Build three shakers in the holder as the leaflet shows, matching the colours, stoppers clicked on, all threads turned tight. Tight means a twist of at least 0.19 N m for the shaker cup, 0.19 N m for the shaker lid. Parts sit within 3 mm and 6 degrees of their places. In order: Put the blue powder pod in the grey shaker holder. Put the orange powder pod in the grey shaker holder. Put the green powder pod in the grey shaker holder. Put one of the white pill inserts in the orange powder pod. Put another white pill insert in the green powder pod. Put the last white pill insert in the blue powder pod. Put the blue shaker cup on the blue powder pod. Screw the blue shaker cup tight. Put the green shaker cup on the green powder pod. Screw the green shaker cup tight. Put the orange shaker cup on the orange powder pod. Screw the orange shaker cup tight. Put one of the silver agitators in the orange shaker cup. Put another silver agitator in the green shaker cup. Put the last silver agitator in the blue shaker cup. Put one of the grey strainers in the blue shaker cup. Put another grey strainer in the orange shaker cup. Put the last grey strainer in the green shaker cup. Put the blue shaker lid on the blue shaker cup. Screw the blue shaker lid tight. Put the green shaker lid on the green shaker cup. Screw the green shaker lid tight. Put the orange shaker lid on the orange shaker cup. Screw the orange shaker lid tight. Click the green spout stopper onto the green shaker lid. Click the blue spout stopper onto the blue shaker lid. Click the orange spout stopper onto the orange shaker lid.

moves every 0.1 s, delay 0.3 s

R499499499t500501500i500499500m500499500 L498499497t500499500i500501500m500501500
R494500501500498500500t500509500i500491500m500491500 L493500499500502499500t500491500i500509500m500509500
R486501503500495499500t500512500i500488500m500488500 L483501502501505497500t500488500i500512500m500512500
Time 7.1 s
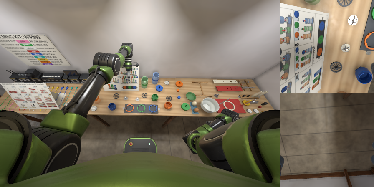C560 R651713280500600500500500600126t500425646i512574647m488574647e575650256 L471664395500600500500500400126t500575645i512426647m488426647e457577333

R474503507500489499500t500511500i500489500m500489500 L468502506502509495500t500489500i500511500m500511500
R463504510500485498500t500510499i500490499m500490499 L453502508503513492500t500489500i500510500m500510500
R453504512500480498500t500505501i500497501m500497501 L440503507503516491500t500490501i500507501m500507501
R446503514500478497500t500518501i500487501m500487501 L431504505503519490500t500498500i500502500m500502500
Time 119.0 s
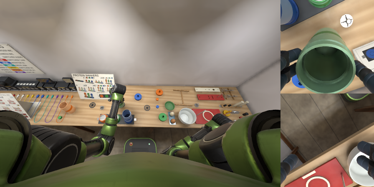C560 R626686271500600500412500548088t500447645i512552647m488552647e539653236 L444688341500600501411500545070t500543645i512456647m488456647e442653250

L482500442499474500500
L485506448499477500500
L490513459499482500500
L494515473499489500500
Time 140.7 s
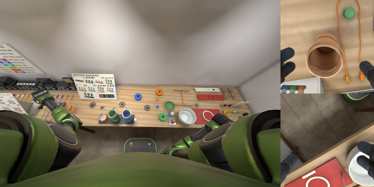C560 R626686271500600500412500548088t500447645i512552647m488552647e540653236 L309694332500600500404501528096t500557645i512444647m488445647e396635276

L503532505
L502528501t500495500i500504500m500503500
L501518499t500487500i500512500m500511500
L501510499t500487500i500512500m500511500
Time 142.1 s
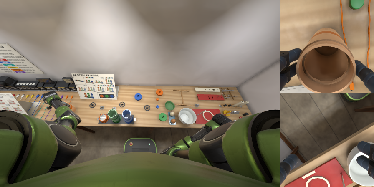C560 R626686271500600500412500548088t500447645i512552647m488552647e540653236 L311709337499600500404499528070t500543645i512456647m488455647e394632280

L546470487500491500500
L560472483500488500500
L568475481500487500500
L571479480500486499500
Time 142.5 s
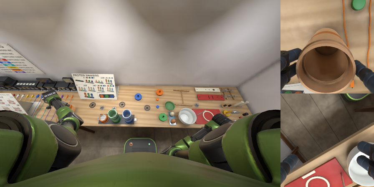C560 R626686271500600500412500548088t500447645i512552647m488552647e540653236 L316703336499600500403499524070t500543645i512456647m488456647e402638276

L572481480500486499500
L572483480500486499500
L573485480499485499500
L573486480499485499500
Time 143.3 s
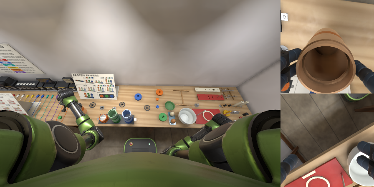C560 R626686271500600500412500548088t500447645i512552647m488552647e540653236 L358691325499600500400499495070t500543645i512456647m488456647e430652258

L573492480500485499500
L572496480500485499500
L569500481499486499500
L556507484499489499500
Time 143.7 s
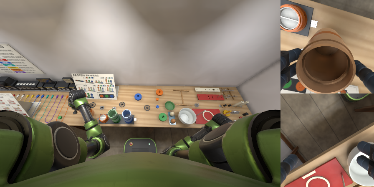C560 R626686271500600500412500548088t500447645i512552647m488552647e540653236 L380688319499600501402499480070t500543645i512456647m488456647e439654248

L540513488499492499500
L523513492
hold
hold
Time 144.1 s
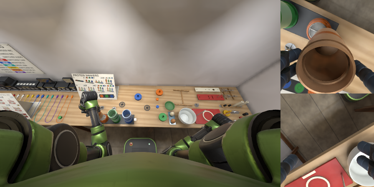C560 R626686271500600500412500548088t500447645i512552647m488552647e540653236 L400688314499600500406499467070t500543645i512456647m488456647e442654239

hold
hold
hold
L499501499
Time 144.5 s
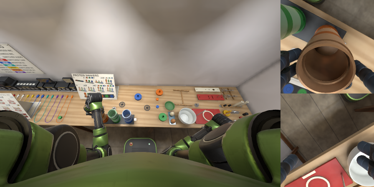C560 R626686271500600500412500548088t500447645i512552647m488552647e540653236 L404691313499600500407499464070t500543645i512456647m488456647e443653238

L498503499501500499500
L498508499
L499512499
L500510499
L500506499500503500500
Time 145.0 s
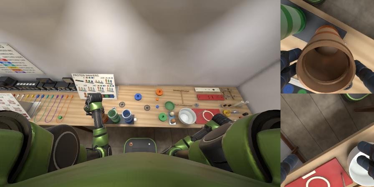C560 R626686271500600500412500548088t500447645i512552647m488552647e540653236 L404692313500600500407500464070t500543645i512456647m488456647e443653237

L500502500500520500500
L500501500500540500500
L500501500500556500500
L500501499501564500500
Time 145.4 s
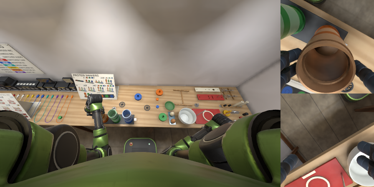C560 R626686271500600500412500548088t500447645i512552647m488552647e540653236 L404694313500600500405500468070t500543645i512456647m488456647e443653236

L500501499501568500500
L500501499501567501500
L500501500501561501500
L500501500502550501500
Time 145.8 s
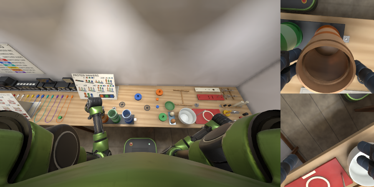C560 R626686271500600500412500548088t500447645i512552647m488552647e540653236 L404695313501600500402501521070t500543645i512456647m488456647e446652227

L500500500502534500500
hold
hold
hold
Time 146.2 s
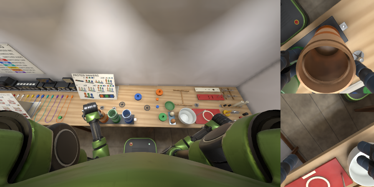C560 R626686271500600500412500548088t500447645i512552647m488552647e540653236 L404695314500600500434500575070t500543645i512456647m488456647e451651222

hold
hold
L500501499500499500500t500487498i500511499m500511499
Lt500495500i500504500m500504500
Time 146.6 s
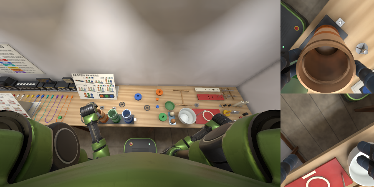C560 R626686271500600500412500548088t500447645i512552647m488552647e540653236 L404695314500600501442500581070t500543645i512456647m488456647e451651222

L500501499500498500500t500501500i500499500m500499500
L500501499500494500500t500502500i500498500m500498500
L500501499500477500500t500503500i500497500m500497500
L499500499500456500500t500504500i500496500m500496500
L499500499500439500500t500508500i500494500m500495500
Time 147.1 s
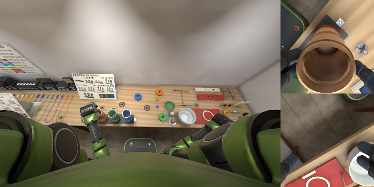C560 R626686271500600500412500548088t500447645i512552647m488552647e540653237 L404695314500600501441500581073t500544645i512455647m488455647e451651222

L499499499500429500500i500496500
L498499500500425501500t500504500m500498500
L498498500500424501500
L499498500499431501500t500499501
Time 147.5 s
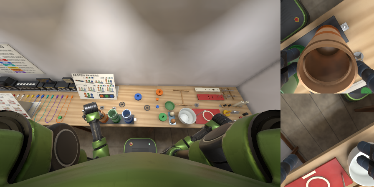C560 R626686271500600500412500548088t500447645i512552647m488552647e540653237 L404695313501600500408501539085t500552645i512449647m488450647e447652225

L499499499499442501500t500495501i500503500m500503500
L500499499499461500500t500487500i500512500m500511500
Lm500512500
L500499498499493500500t500495500i500506500m500505500
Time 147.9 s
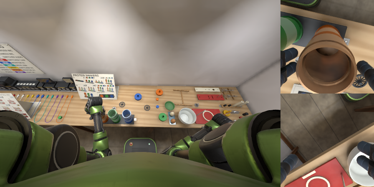C560 R626686271500600500412500548088t500447645i512552647m488552647e540653236 L404695313500600501406500465085t500552646i512449647m488450647e443653236

L500499498499502500500t500496500m500502500
L500499499500521500500t500489499i500508499m500507499
L500500499500541500500t500483498i500512499m500512499
L500500499500559500500
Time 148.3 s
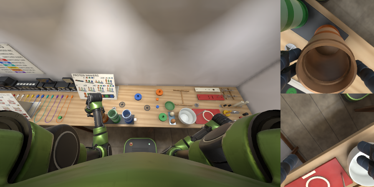C560 R626686271500600500412500548088t500447645i512552647m488552647e540653236 L404695313500600500414500449073t500545646i512455647m488456647e442654240

L500500499500568500500t500482498i500515499m500515499
L500500499501571501500i500516499
L500500499501571501500
L500499500502564501500
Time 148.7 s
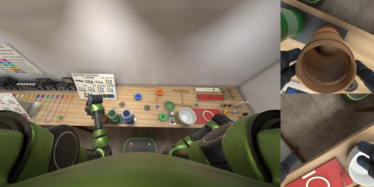C560 R626686271500600500412500548088t500447645i512552647m488552647e540653236 L404695313501600499400501498070t500544645i512456647m488456647e444653232

L500499500502555501500
L499499500502541500500
L499499500501529500500t500486498i500512499m500511499
L499499500501516500500t500495500i500505500m500504500
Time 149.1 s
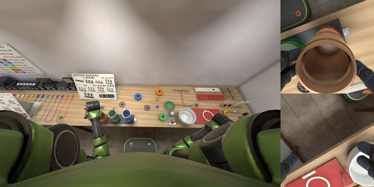C560 R626686272500600500412500548088t500447645i512552647m488552647e540653237 L404695313500600499419501558070t500544645i512456647m488457647e449651223

Lt500501500i500499500m500499500
L500499500501501500500t500502500i500498500m500498500
L500499499501496500500t500503500i500497500m500497500
L500500499500479500500t500504500i500496500m500496500
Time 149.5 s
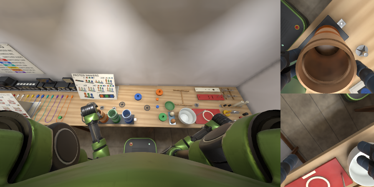C560 R626686271500600500412500548088t500447645i512552647m488552647e540653236 L404695313500600500440500580072t500544645i512456647m488456647e451651222

L500500498500458500500t500507500i500494500m500494500
L499500499500440500500t500505500i500496500m500496500
L499500499500430500500
L498499500500426501500
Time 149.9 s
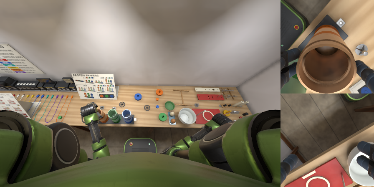C560 R626686271500600500412500548088t500447645i512552647m488552647e540653236 L404695313500600500433500574079t500548645i512452647m488452647e450651222

L498499500500425501500
L499498500500431501500
L499499499499440501500t500497500i500502500m500502500
L500499499499459500500t500489500i500510500m500511500
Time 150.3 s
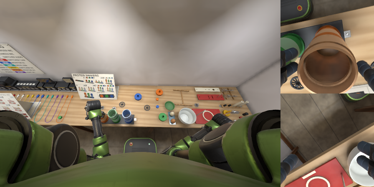C560 R626686271500600500412500548088t500447645i512552647m488552647e540653237 L404695313501600500401501511086t500552645i512449647m488450647e445653231

Lt500487500i500511500m500512500
Lt500489500i500511500m500511500
L500499498499500500500t500498500i500501500m500501500
L500499499500518500500t500491500i500505500m500505500
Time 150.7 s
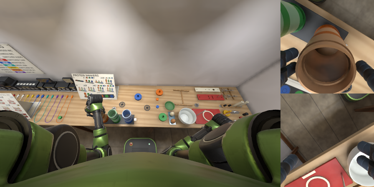C560 R626686271500600500412500548088t500447645i512552647m488552647e540653236 L404695313500600501412500453075t500546645i512454647m488455647e442654239

L500500499500540500500t500484498i500510499m500510499
L500500499500558500500t500484498i500512499m500512499
L500500499500567500500t500482497i500515498m500515498
L500500499501571501500
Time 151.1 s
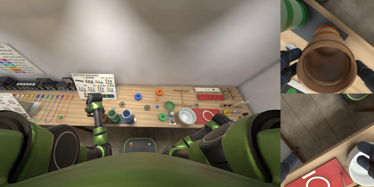C560 R626686271500600500412500548088t500447645i512552647m488552647e540653236 L404695313500600500410500457072t500544646i512455647m488456647e443653237

L500500499501571501500
L500499500502565501500
L500499500502556501500
L500499500502543500500
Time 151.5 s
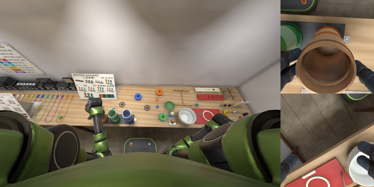C560 R626686271500600500412500548088t500447645i512552647m488552647e540653236 L404696313501600499403501525070t500543645i512456647m488457647e446652227

L499499500501530500500t500485498i500512499m500512499
L499499500501517500500t500494500i500505500m500505500
Lt500501500i500499500m500499500
L500499500501502500500t500502500i500498500m500498500
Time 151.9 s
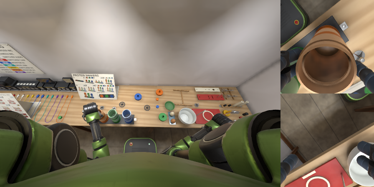C560 R626686271500600500412500548088t500447645i512552647m488552647e540653236 L404696313500600500436500577070t500543645i512456647m488457647e451651222

L500499499500497500500t500503500i500497500m500497500
L500500499500481500500t500504500i500496500m500496500
L500500498500460500500t500507500i500494500m500494500
L499500499500442500500i500496500m500496500
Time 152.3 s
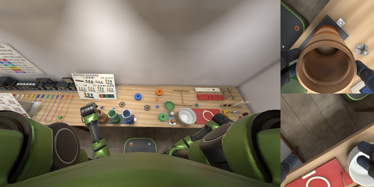C560 R626686271500600500412500548088t500447645i512552647m488552647e540653236 L404695314500600500440500580075t500546645i512453647m488454647e451651222

L499499499500431500500t500503500i500498500
L498499500500426501500
L498499500500424501500
L499499500500429501500
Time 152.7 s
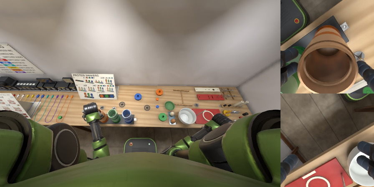C560 R626686272500600500412500548088t500447645i512552647m488552647e540653237 L404696313501600500414501551085t500552645i512449647m488450647e447652225

L499498499500439501500t500497501i500501500m500502500
L500499499499457500500t500489501i500510500m500510500
Lt500487500i500512500m500512500
L500499499i500512500m500511500
